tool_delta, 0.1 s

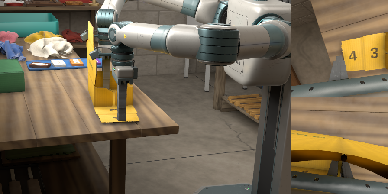R -135 533 1787, -1 100 -1, -20 1 98, 9. L -57 519 1415, 1 100 -3, -20 3 98, 0. Base. Camera 549, 1 30 95, 100 -3 0

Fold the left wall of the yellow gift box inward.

R499504513499499500495 L500504519500500500500 B500500500
